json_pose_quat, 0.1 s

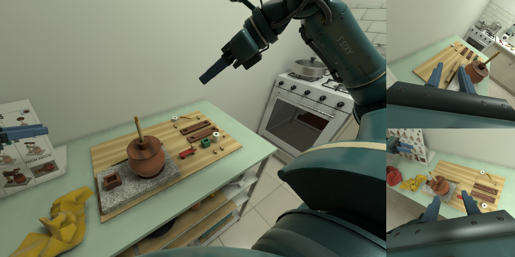R 399 -281 390, 57 40 -71, 58 -82 0, 50. L 611 142 251, 34 -87 -37, -89 -42 19, 36. Base. Head -32 39. Camera 102 -46 519, 66 -42 -63, -54 -84 0
{"right": {"position": [0.399, -0.281, 0.390], "rotation": [0.114, -0.882, -0.280, -0.362], "gripper": 0.050}, "left": {"position": [0.611, 0.142, 0.251], "rotation": [0.363, 0.726, -0.397, 0.429], "gripper": 0.036}, "base": [0.000, 0.000, 0.000], "head": [-0.565, 0.676]}

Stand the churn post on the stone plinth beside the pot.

{"left": {"position": [0.615, 0.091, 0.235], "rotation": [0.359, 0.717, -0.441, 0.404]}}
